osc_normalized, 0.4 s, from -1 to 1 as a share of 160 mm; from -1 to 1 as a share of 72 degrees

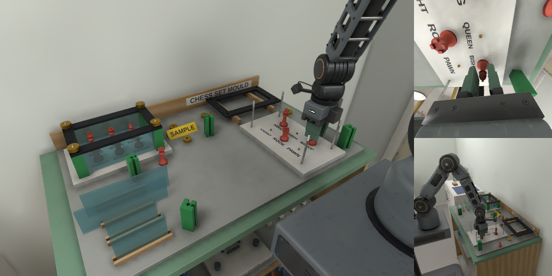R 381 -157 67, 0 1 -100, 12 -99 -1, 21. Base. Camera 11 418 495, 70 -41 -58, -52 -85 -1

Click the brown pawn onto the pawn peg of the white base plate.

[-0.002, 0.000, 0.020, 0.000, 0.000, 0.000, 0.37, 0.000, 0.000, 0.000]
